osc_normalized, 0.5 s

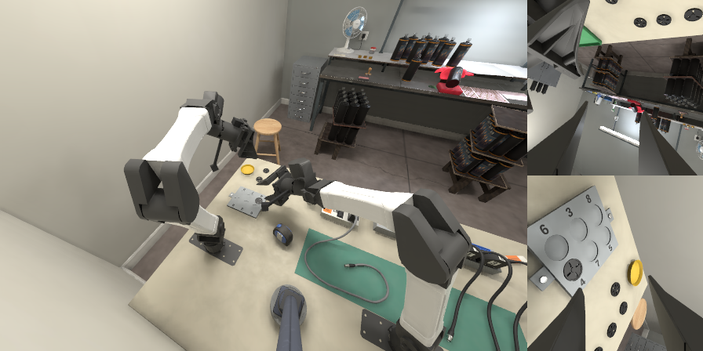R 286 216 903, 23 79 -57, 15 55 82, 67. L 339 286 1029, 56 -62 -54, 68 72 -13, 55. Camera -88 34 1445, 61 29 -74, 43 -90 0

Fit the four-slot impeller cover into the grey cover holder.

[-0.024, -0.083, 0.211, 0.020, -0.013, -0.002, -1.00, 0.000, -0.001, 0.000, 0.000, 0.000, 0.000, -0.46]
